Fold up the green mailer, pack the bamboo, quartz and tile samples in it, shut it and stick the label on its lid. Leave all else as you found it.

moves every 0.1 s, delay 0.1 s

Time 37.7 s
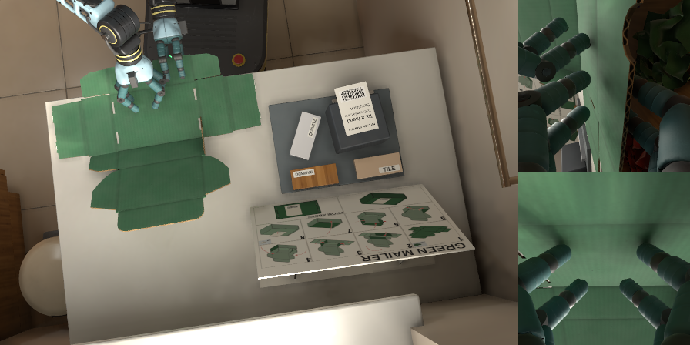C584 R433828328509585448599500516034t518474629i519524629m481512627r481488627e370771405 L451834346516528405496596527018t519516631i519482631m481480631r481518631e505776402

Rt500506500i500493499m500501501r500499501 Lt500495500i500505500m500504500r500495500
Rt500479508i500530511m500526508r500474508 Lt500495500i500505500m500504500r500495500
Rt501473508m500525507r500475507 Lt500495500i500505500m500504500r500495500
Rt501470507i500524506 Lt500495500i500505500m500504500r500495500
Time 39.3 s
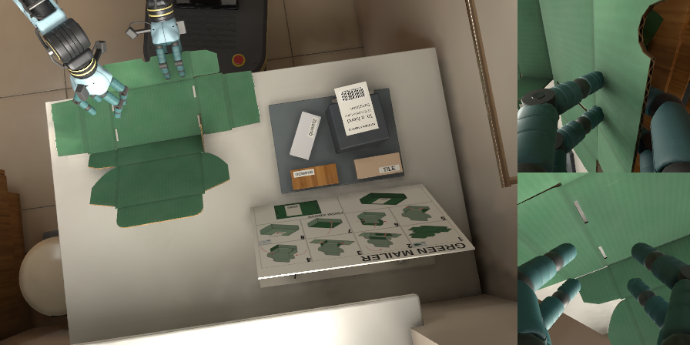C584 R411813321513593465595479479047t519469631i519532631m481531631r481469631e360765403 L450832348512566426489575565000t519507630i519494630m481494630r481507631e517776400

R482499488509519495500 L500497502523500504500
R490503487509519496500 L501497502523500504500
R493504487509520497500 L501497501524500504500e501498490
R493505487509520497500 L501497501524500504500
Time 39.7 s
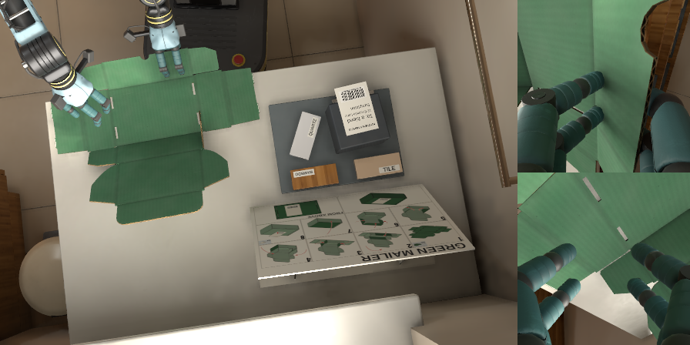C584 R404813317513595473586476455047t519469631i519532631m481531631r481469631e363766399 L450831349509584446486555582000t519507630i519494630m481494630r481507631e518776398

R492505487509520498500 L501498501524500504500
R492504487509520498500 L501498501524500504500
R492504487510520497500 L501499501524500504500
R492505487509520497500 L501499501524499504500
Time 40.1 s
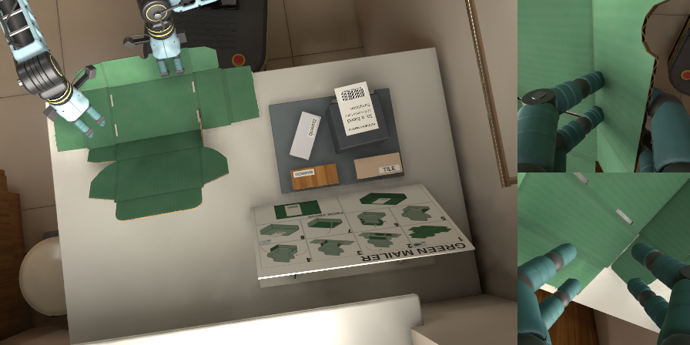C584 R401815312510598482569480431047t519469631i519532631m481531631r481469631e368766393 L450830349504596473484527595000t519507630i519494630m481494630r481507631e518775395

R492505487509519497500 L501500500524499504500i500536473m500535474r500461468
R492505487509519497500 L501501499524500504500
R492504487509519497500 L501501499524500504500
R492504487509520497500 L502502500524500504500
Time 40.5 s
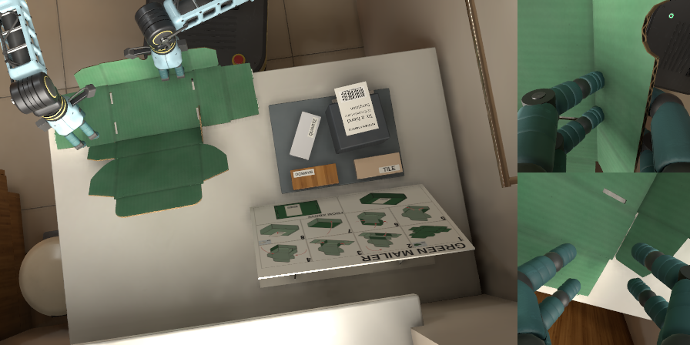C584 R398817308511599490553486417047t519469631i519532631m481531631r481469631e373764386 L450829349500600497483503599000t519507630i519494630m481494630r481507631e514774391

R492504487509520498500 L502502500524500503500
R492505487509520498500 L502503500524500503500
R492505487509520498500 L501503500523500503500
R491505487509520497500 L501503501517499503500
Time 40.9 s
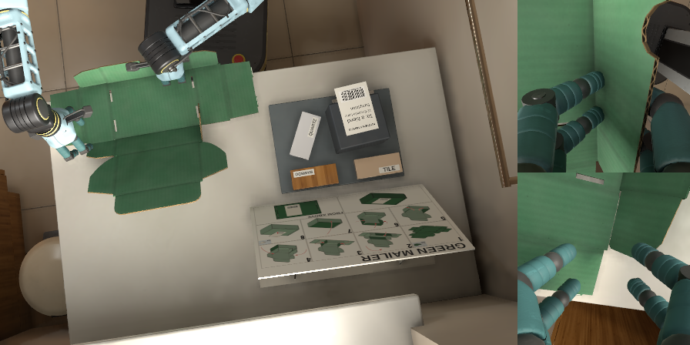C584 R395819303513599499531495405047t519469631i519532631m481531631r481469631e378761379 L450829349496597524484476596000t519507630i519494630m481494630r481507631e509771386

R491504487509520497500
R492504487508519497500
R493503489508518498500
R495502493506513499500
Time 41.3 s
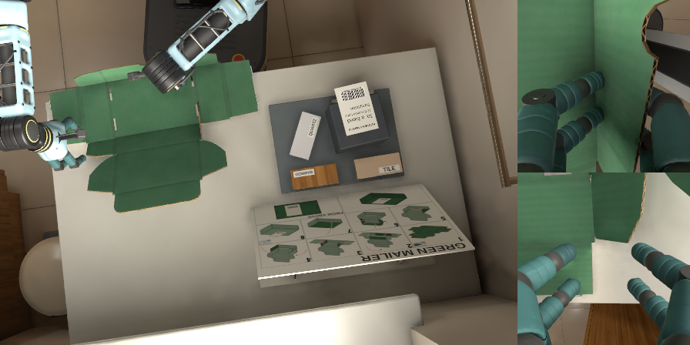C584 R392821298518598507506506400047t519469631i519532631m481531631r481469631e382754370 L450829349494594534484466593000t519507630i519494630m481494630r481507631e507770385

hold
hold
hold
R500499502499500500500
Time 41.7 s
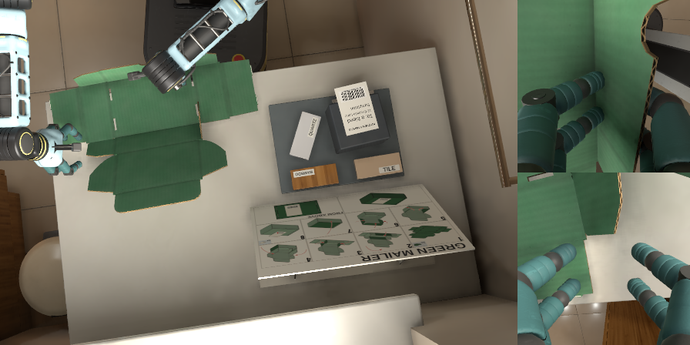C584 R391822297519598509499509400047t519469631i519532631m481531631r481469631e383751367 L450829349494594534484466593000t519507630i519494630m481494630r481507631e507770385

Li500535474r500460467
hold
hold
hold
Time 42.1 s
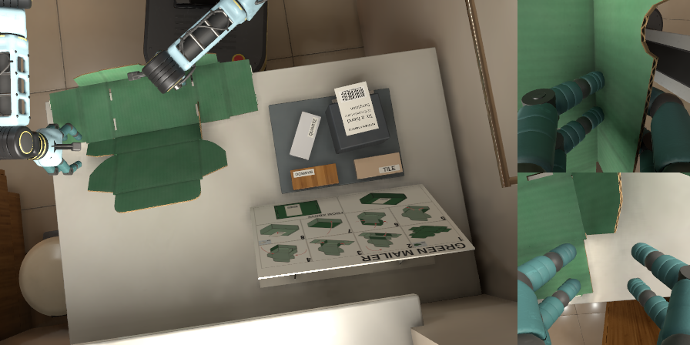C584 R391822297519598508499509400047t519469631i519532631m481531631r481469631e383751368 L450829349494594534484466593000t519507630i519494630m481494630r481507631e507770385

R501499501
R504504502 L502503502499500499500
R508514504499500499500 L502503503496500499500
R515518507500500498500 L502503503495500499500
R521512511502500498500 L501503503497500499500
R521500517502498498500
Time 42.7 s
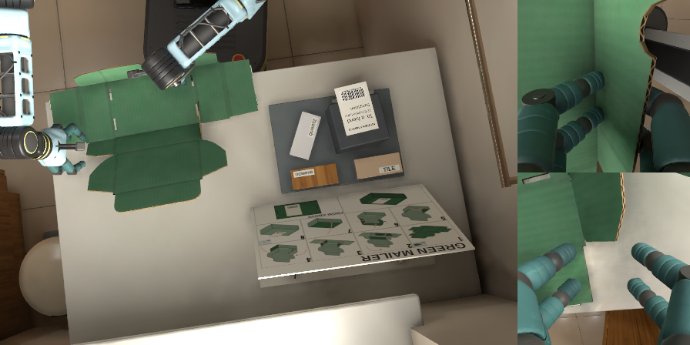C584 R394826298521598508500509400047t519469631i519532631m481531631r481469631e385752368 L450829349494595530484470594000t519507630i519494630m481494630r481507631e509771386

R513489524500493497500 Lm500534475r500460466
R507484530497489495500
R508484533495486494500
R514488533492485495500
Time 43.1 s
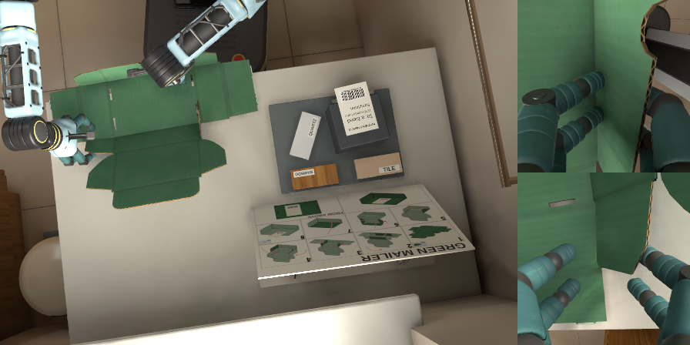C584 R399822307524597509510506401048t519469631i519532631m481531631r481469631e380762379 L450829349495595529484470594000t519507630i519494630m481494630r481507631e508771386

R521492530489485498500
R527497524489488502500i500498499 L502502501
R534500518493493505500i500496499
R538504511498499508500i500495499
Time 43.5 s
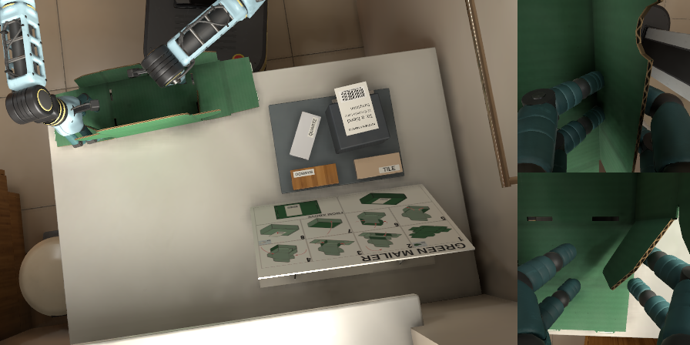C584 R405821315523597501523495403050t519469631i519534631m481531631r481469631e378769390 L450829350494595529484470594000t519507630i519494630m481495629r481508631e509771386

R540508504501504509500i500495500 Lm500532477r500459465
R537513497502506509500
R531518491502506507500
R521516491502504505500
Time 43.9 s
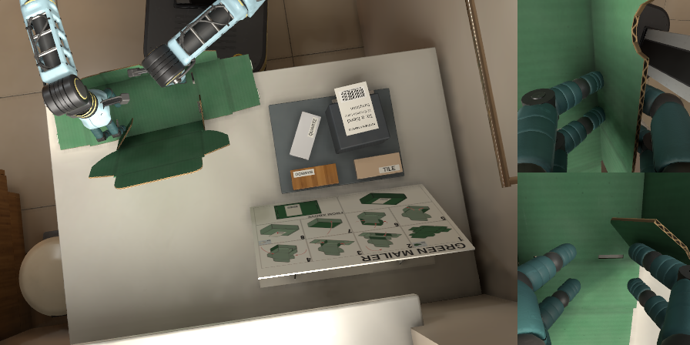C584 R419825315512599501519499402043t519469631i519528631m481531631r481469631e387769387 L450829350494595530483470594000t519507630i519494630m481495629r481508631e509771386

R511510494i500501500
R498499500499499499500i500502500
R484488507498496495500i500504500
R471482509497494493500i500504501 Lm500531477r500459464
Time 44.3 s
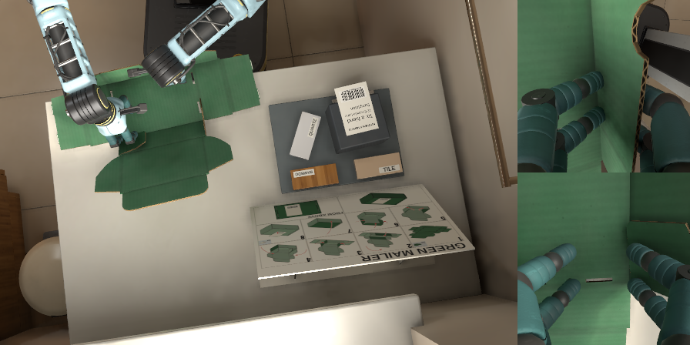C584 R421827314511599502518500402043t519469631i519528630m481531631r481469631e388768386 L450829350494595530483470594000t519507630i519494630m481495629r481508631e508771386

R463481506498494491500i500504501
R461480502499495491500
R461475501500497492500i500501500
R465473511499499495500
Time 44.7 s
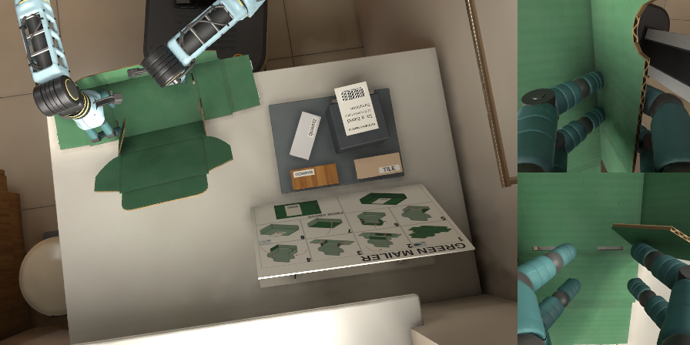C584 R409820316521598500524495403047t519469631i519532631m481531631r481469631e378769390 L450829350494595530483470594000t519507630i519494630m481495629r481508631e509771386

R470475528495501497500
R475483546491503499500
R478491559488504500500 Li500535475m500531478r500459463
R479498565486504500500
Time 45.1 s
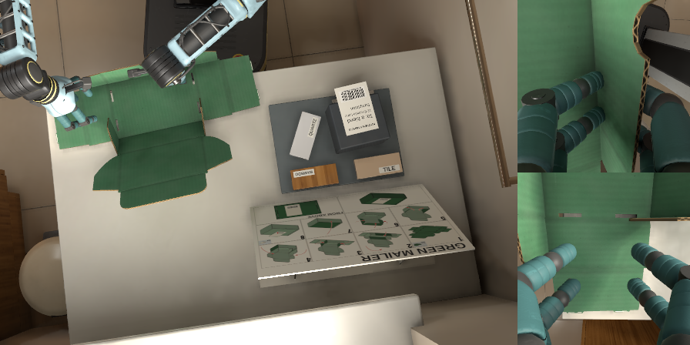C584 R399812325525597492522487403047t519469631i519532631m481531631r481469631e368771407 L450829350494595530484470594000t519507630i519494630m481495629r481508631e509771386

R480501568485504500500
R482507563486504500500
R485518555489503501500
R490529538493502501500
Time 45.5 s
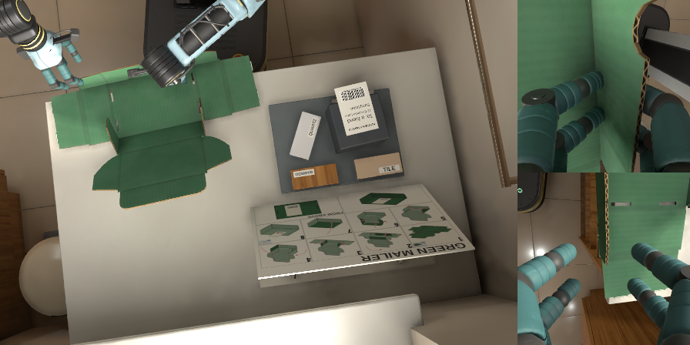C584 R392813347524594474517470406047t519469631i519532631m481531631r481469631e362767438 L450829350494595530484470594000t519507630i519494630m481495629r481507631e508771386

R496536520
R501531499
R505518481
R510505469
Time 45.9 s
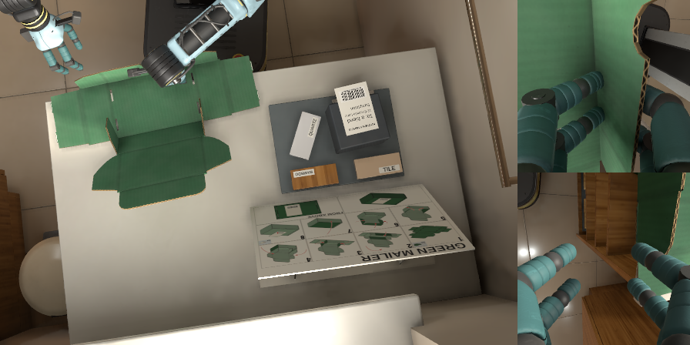C584 R390825351523593470516466407047t519469631i519532631m481531631r481469631e364766442 L450829350494595530484470594000t519507630i519494630m481495629r481507631e508771386

R516497465502498501500 Lr500458462
R524494469503493503500
R530493475504487505500
R531494483504482505500
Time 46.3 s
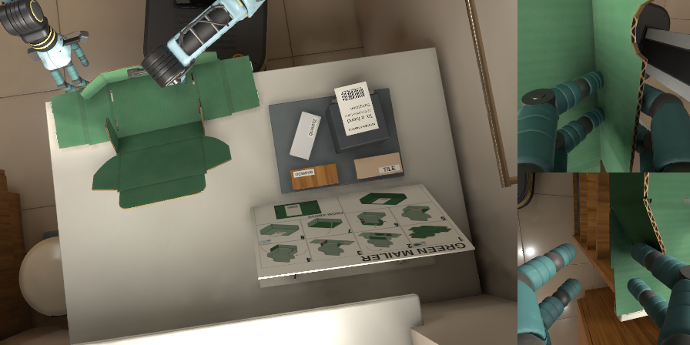C584 R396824341522594473521469407046t519469631i519531631m481531631r481469631e366771428 L450829350495595530484470594000t519507630i519494630m481495630r481507631e508771386

R529495491503479503500
R524497498503477502500
R521499504503476501500
R517500507503476501500i500502500
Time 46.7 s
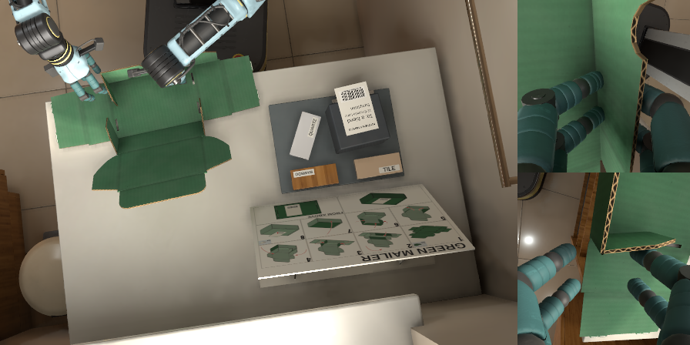C584 R405823338524596483545474414045t519469631i519530631m481531631r481469631e367772419 L450829350494595530484470594000t519507630i519494630m481495630r481507631e508771386

R515501511503477501500
R511501513502479501500
R508501516500483501500
R505500515499488500500e497499506
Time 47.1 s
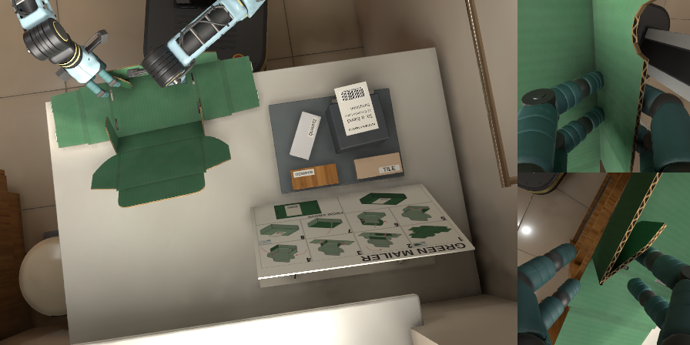C584 R410823342525596493568477430047t519469631i519532631m481531631r481469631e365771416 L450829350495595530484470594000t519507630i519494630m481495630r481507631e509771386

R502500510499493500500
R500496500500501500500 Lt500474483m500531478r500458460
R498490489501510499500i500498500
R495481483498515497500
